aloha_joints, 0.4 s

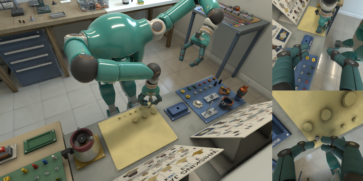R joints 130 37 -98 110 -80 67 35, 397 26 29, 0 0 -100, -48 -88 0, 14, tips 0 -16 130, 12 15 131, -12 15 131. L joints 76 125 -39 127 -29 59 -143, 378 242 237, 16 -62 -76, -97 -26 1, 50, tips 0 34 146, 12 -33 147, -12 -33 147. Torso joints 388. Base. Camera 849 -295 709, -61 32 -72, 46 89 1
[1.333, 2.177, -0.681, 2.211, -0.502, 1.021, -2.489, 0.40, 0.000, 0.034, 0.146, 0.012, -0.033, 0.147, -0.012, -0.033, 0.147, 2.261, 0.645, -1.709, 1.914, -1.388, 1.173, 0.608, 0.11, 0.000, -0.016, 0.130, 0.012, 0.015, 0.131, -0.012, 0.015, 0.131, 0.388, 0.000, 0.000, 0.000]

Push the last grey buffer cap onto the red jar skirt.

[1.332, 2.177, -0.680, 2.211, -0.502, 1.021, -2.488, 0.40, 0.000, 0.035, 0.145, 0.012, -0.033, 0.146, -0.012, -0.033, 0.146, 2.235, 0.616, -1.738, 1.884, -1.420, 1.156, 0.693, 0.11, 0.000, -0.016, 0.130, 0.012, 0.016, 0.130, -0.012, 0.016, 0.131, 0.388, 0.000, 0.000, 0.000]
